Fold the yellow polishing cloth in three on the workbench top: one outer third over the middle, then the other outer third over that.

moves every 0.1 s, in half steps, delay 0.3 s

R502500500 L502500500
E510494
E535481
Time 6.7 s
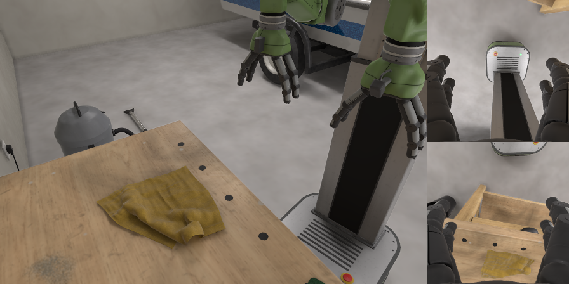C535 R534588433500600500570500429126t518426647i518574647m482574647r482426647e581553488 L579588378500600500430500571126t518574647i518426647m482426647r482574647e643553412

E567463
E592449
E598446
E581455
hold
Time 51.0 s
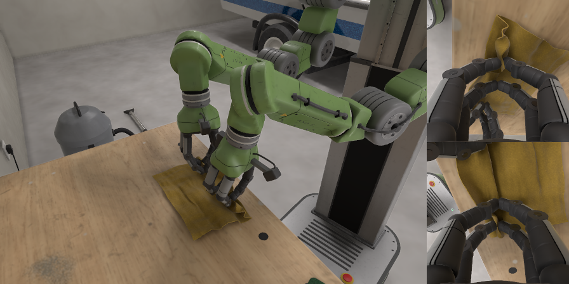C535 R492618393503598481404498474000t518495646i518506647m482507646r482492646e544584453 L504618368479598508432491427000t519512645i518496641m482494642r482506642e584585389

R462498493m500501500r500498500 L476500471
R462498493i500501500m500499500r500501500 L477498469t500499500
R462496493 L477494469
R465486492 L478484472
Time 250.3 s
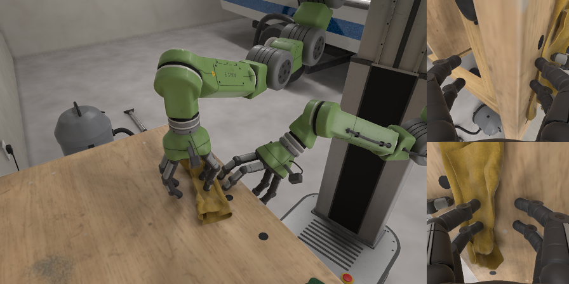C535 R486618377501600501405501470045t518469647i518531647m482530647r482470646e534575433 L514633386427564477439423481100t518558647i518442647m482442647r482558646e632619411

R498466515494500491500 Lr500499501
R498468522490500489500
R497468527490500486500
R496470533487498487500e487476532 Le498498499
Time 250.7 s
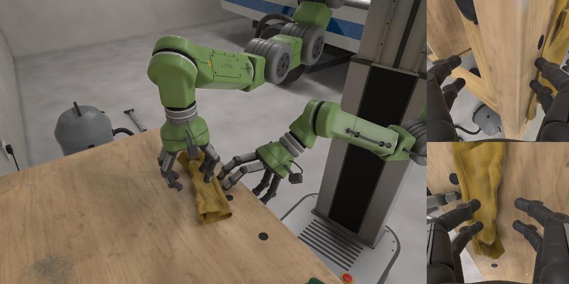C535 R486613378505600500405504470045t518469647i518531647m482530647r482470646e533571434 L514633386427564477439423481100t518558647i518442647m482442647r482558646e632619411

R498472537484498485500e490478539 Lr500498500
R500476540482498487500e497486543 Le500498500
R503478540481498488500e495494542
R505484541481498488500e501500543 Le497506501
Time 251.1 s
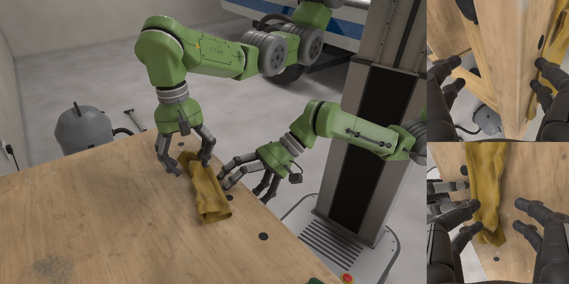C535 R486606382513599492405510469045t518469647i518531647m482530647r482470646e531567439 L514633386427564477439424481100t518558647i518442647m482442647r482558647e632619411

R503484540480498490500e500502540
R504492538482498491500e501506539 Lr500498500
R506492532484498492500e505504534 Le498502499
R505496522
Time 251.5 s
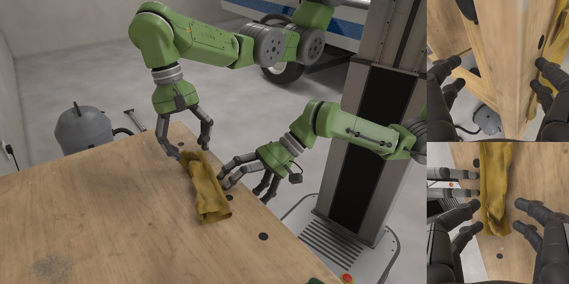C535 R486602390522595479407514466045t518469647i518531647m482530647r482470646e531565448 L514633386427564477439423481100t518558647i518442647m482442647r482558647e632618411

R504498509497500498500
hold
hold
hold
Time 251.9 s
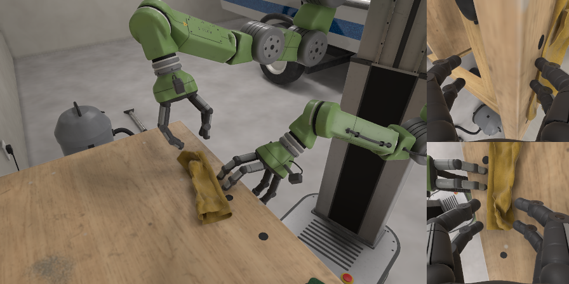C535 R487601396527591470408515464045t518469647i518531647m482530647r482470646e532567455 L514634386427564477439423481100t518558647i518442647m482442647r482558646e632619411

hold
R503500495502500497500t500506500i500495500m500495500r500504500 L506496506
R503502492502498494500 L510494511
R504504490503498492500t500506500i500495500m500495500r500504500 L511492516
R501506491503498492500t500506500i500495500m500495500r500504500 L509490520t501500500r500500501
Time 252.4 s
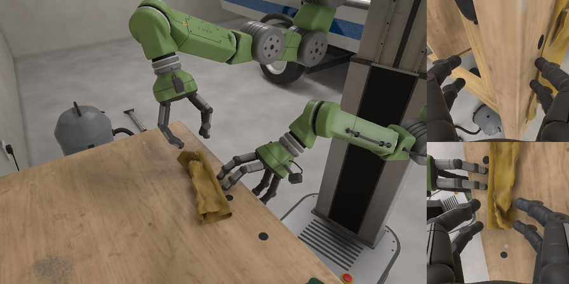C535 R486601396527591469408515464045t518469647i518531647m482530647r482470646e532567455 L514633386427564477439423481100t518558647i518442647m482442647r482558646e632618411

R500504493503498492500t500506500i500495500m500495500r500504500 L506492525t500501500r500501500
R499504494503498492500t500506500i500495500m500495500r500504500 L503496528
R498504496502498494500t500506500i500495500m500495500r500504500 L501498529
R498504496500498496500t500506500i500495500m500495500r500504500 L496498528
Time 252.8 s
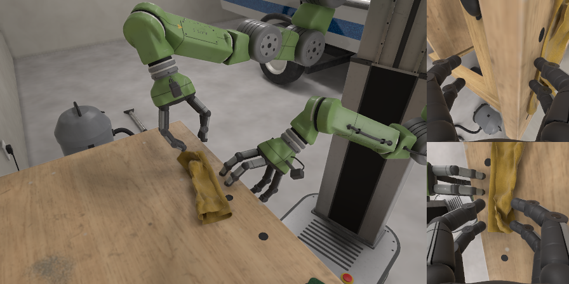C535 R487602395532590471409520463032t518477647i518525647m482525647r482474646e529565453 L516632389427565477438424481099t519557647i518442647m482442647r482557647e633619412

R499502497500498496500t500506500i500495500m500495500r500504500 L492498528
R499504497500498496500t500506500i500495500m500495500r500504501 L492498528
R498504496500498496500t500506500i500495500m500495500r500504501 L490498527
R497506498500498496500t500506500i500495500m500495500r500505500 L487498525
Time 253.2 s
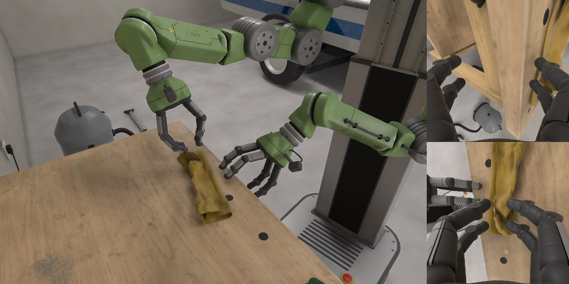C535 R486603393537589473411525462018t518485647i518519647m482519647r482479646e526563451 L515632394427565477438424481100t518558647i518442647m482442647r482558647e633619413

R497510498502498497500t500505500i500495500m500495500r500506500 L484500521
R498514496502498497500i500495500m500495500r500506500 L485504516
R498516496500498496500i500495500m500495500r500506500 L488506511
R499514497499498497500i500494500m500495500r500506500 L490506508
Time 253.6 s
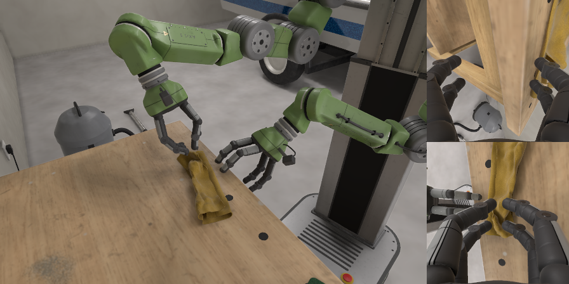C535 R485604393541588474413529460005t518492647i518513647m482513647r482484647e524562450 L513632400427565477438424481100t518558647i518442647m482442647r482558647e631618414

Rm500496500r500506500 L495504504
Rt500504498i500494498m500496498r500505498
R503498499500500500500t500505498i500494497m500495498r500505498
hold
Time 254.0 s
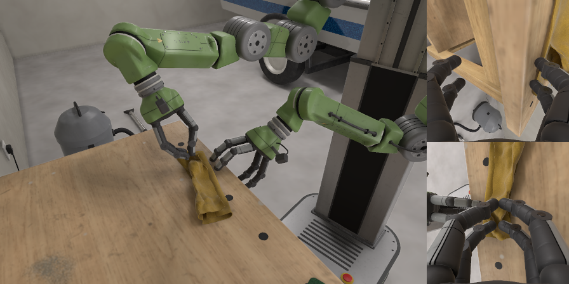C535 R484608392544587476414532459000t518494647i518508648m482506647r482491647e522562449 L509633402427565477438424481100t518558647i518442647m482442647r482558647e628618414

Rt500505498i500493497m500495498r500505498
Ri500493497
R504506500
R506512502
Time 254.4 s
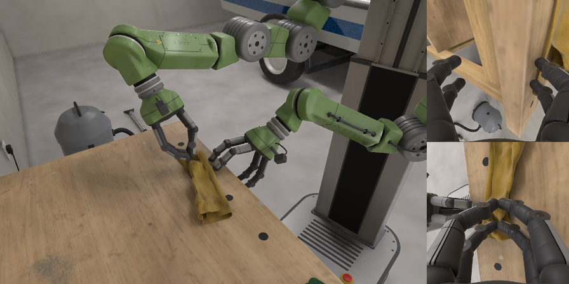C535 R484608392544586476415532459000t518495647i518507647m482506647r482493647e521562448 L509633402427565477438424481100t518558647i518442647m482442647r482558647e628618414

R507518500t500504498i500494497m500495498
R507516500
R510518499
R512516500t500503498 Lt500499500
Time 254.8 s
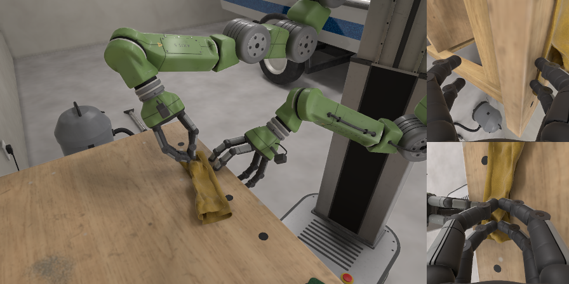C535 R484610392544586476415532459000t518495647i518507647m482506647r482493647e522563448 L509633402427565477438424481100t518558647i518442647m482442647r482558647e628618414

R514516500t500505498
R516512501t500515492i500479489m500480489r500520489
R518512502t500526484i500465477m500466477r500534477
R518508502t500531479i500458468m500461469r500539469
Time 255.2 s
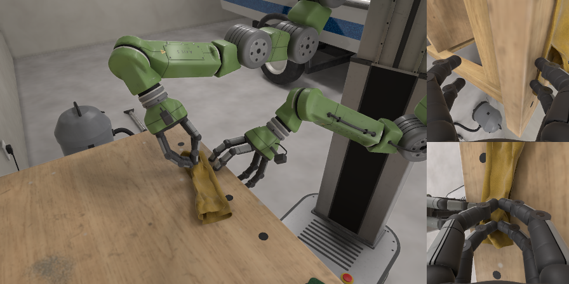C535 R486614392544586476414532459000t518495647i518507647m482505647r482493647e523567449 L509633402427565477438424481100t518558647i518442647m482442647r482558647e628618414

R518508505r500539470
R518506505t500529480i500459469m500462470
R517504503
R517504503
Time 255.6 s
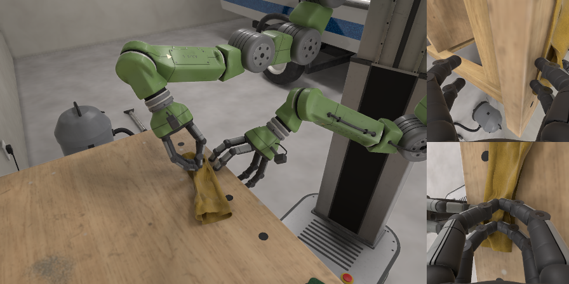C535 R489616392544586476414532459000t518498646i518507646m482504646r482494646e525570450 L509633402427565477438424481100t518558647i518442647m482442647r482558647e628618414

R516502505
R514502504
hold
hold
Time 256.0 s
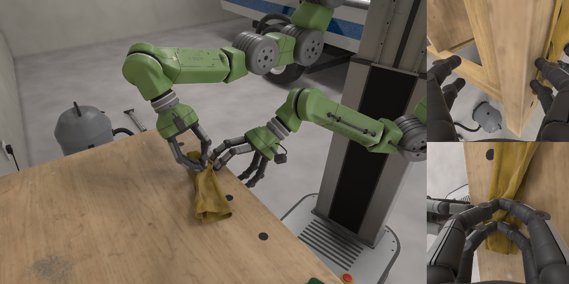C535 R492618393544587476414532459000t518498646i518507646m482503645r482494646e528572451 L509633402427565477438424481100t518558647i518442647m482442647r482558647e628618414

hold
hold
R504500500507500504500
R504502498514502509500
R504504498517502511500
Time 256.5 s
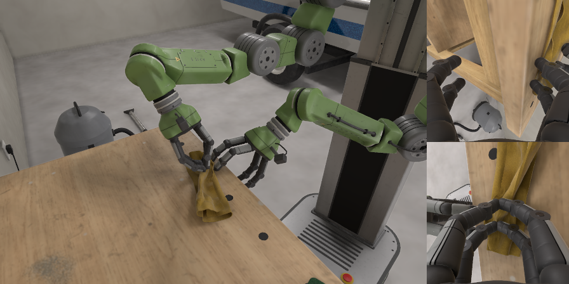C535 R493618393544586476414532459000t518498646i518507646m482503645r482494646e529573451 L509633402427565477438424481100t518558647i518442647m482442647r482558647e628618414

R504504498519502512500
R504504498519502512500
R504504498517500511500
R504504498517500511500
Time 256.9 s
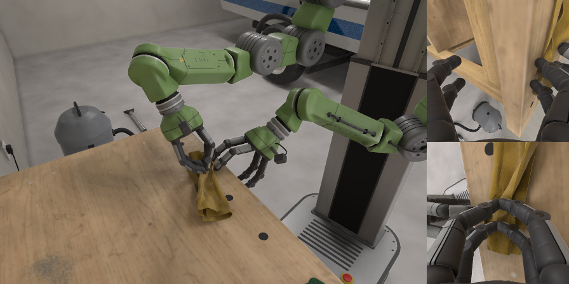C535 R493619393539591483412531463000t518498646i518507646m482503645r482494646e530572450 L509633402427565477438424481100t518558647i518442647m482442647r482558647e628618414

R505504496517500511500
R505504496517502511500
R505504496516502512500
hold
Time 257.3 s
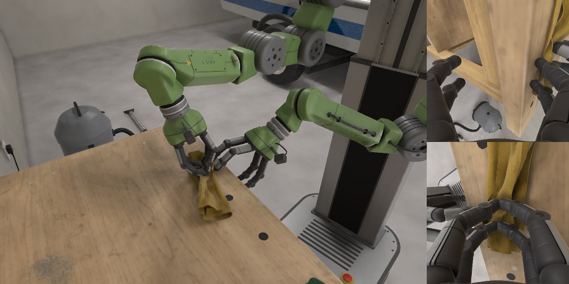C535 R493620393532595494410528467000t518498646i518507646m482503645r482494646e531570446 L509633402427565477438424481100t518558647i518442647m482442647r482558647e628618414

hold
hold
hold
hold
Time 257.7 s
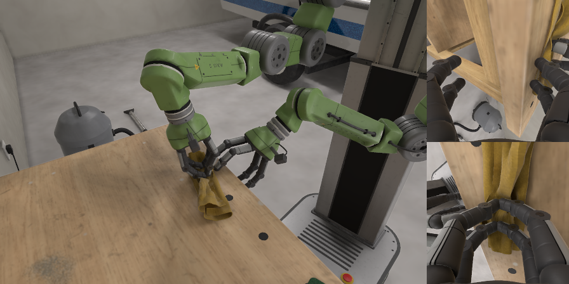C535 R493621392526597502408525470000t518498646i518507646m482503645r482494646e533569443 L509633402427565477438424481100t518558647i518442647m482442647r482558647e628618414

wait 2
R503492502e498486499 Le498498499
R503486502
R502480501
R502478501497500501500
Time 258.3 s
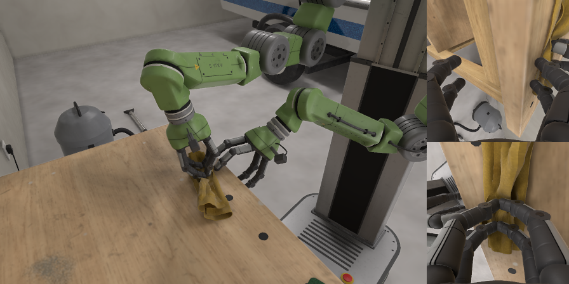C535 R493621392526597502408525470000t518498646i518507646m482503645r482494646e533569443 L509633402427565477438424481100t518558647i518442647m482442647r482558647e628618414

R502472501494500501500
R502472501493500500500
R498468503490500501500 Lr500499500
R495468504490500501500
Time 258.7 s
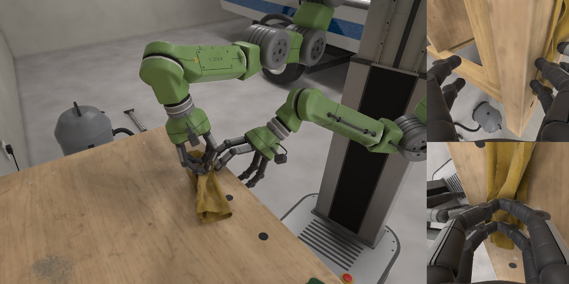C535 R493617393526597501408525470000t518498646i518507646m482503645r482494646e533566444 L509633402427565477438424481100t518558647i518442647m482442647r482558646e628618414

R491468506487500501500
R489470507486500500500t500527480m500463470r500538471
R485470509484500499500t500521485i500466477m500469478r500531478
R482470510482502498500t500515490i500475485m500478486r500522486
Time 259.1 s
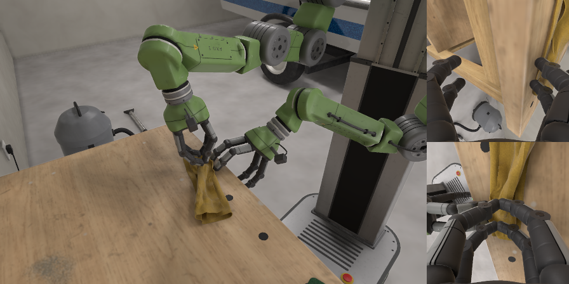C535 R492611393525597495408522468000t518498646i518507646m482503645r482494646e534564446 L509633402427565477438424481100t518558647i518442647m482442647r482558646e628618414

R479474510481502497500t500508494i500484491m500487492r500513492
R478476512481502497500t500501498i500495497m500498497r500503497 Lt500499500
R476478511479500499500t500500499i500498499m500501499r500500499
R479480510481500500500t500500499i500499499
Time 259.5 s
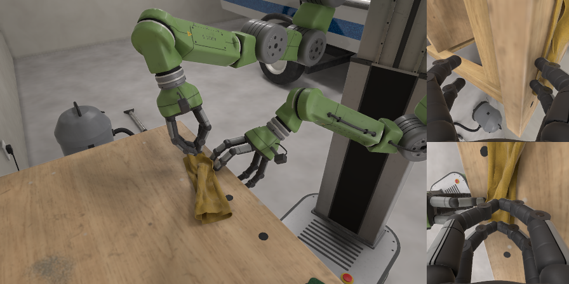C535 R488605394525595483408519466000t518497645i518506646m482504645r482494645e532564449 L509633402427565477438424481100t518558647i518442647m482442647r482558646e628617414

R487488509488500500500
Ri500498499
Rt500497501i500501502m500503502r500498502
hold
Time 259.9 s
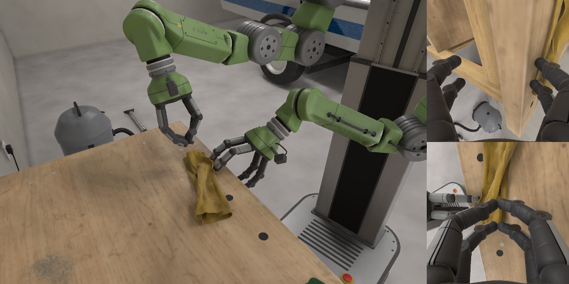C535 R483601396526592470408515464000t518494645i518507646m482506645r482492645e529566454 L509633402427565477438424481100t518558647i518442647m482442647r482558646e628617414

R503498499i500500501m500501501r500499501
Rt500500501m500498500r500502500
Rt500491500i500509499m500509500r500493500 L506498502r500499501
R503494502t500486500i500514499m500514500r500487500 L514498504
R505490503499502502500t500483500i500518500m500519500r500483500 L524496503
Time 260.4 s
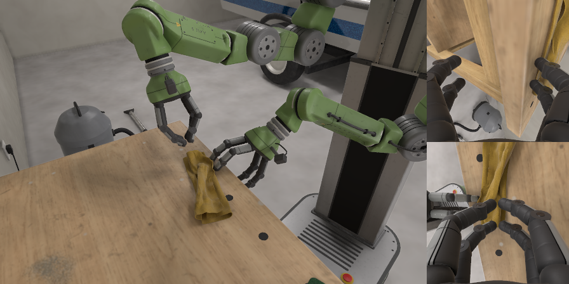C535 R483601396527591470408515464001t518491646i518508648m482508647r482490647e529566454 L509633402427565477438424481100t518558647i518442647m482442647r482558646e628617414

R506488506t500484500i500518500m500518500r500482500 L531494503r500500499
R505488508499502502500t500484500i500518500m500518500r500482500 L535490496499500502500t500501500
R505486508498500503500i500513500m500513500r500487500 L537488490t500501500
R504488509500500504500 L540486482
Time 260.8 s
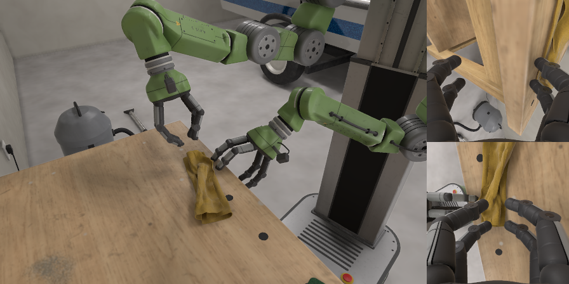C535 R483600396526591469408515465026t518478646i518520647m482520646r482480647e529566454 L511633403427565477438424481100t518558647i518442647m482442647r482558647e630618414

R502488511500502504500 L541484481501500503500
R502486511i500501500m500501500r500499500 L543482477
R502486511499502502500 L542480475498500503500
R501486513501500503500 L543478470498500503500
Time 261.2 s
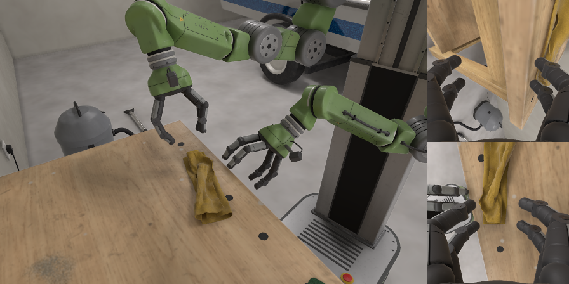C535 R483598398524592468407512465059t518462646i518537647m482537647r482463647e530566456 L519631401427564477439423481100t518558647i518442647m482442647r482558646e637619414

R500486514500500504500 L545478467498500503500
R499484513500502504500 L544480464
R499484513 L543482466500498504500
R500486512499502502500 L539482468500498504500
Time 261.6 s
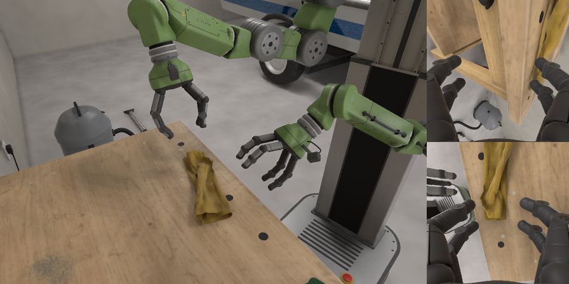C535 R483596400522592468406510466060t518462646i518538647m482538646r482462647e532565457 L527627396425562477440422482100t518558647i518442647m482442647r482558646e645619414

R500488512498500503500 L536484469498500503500
R500488512 L533486471
R501488510501500503500 L528488475499500502500
R500492507 L518492483
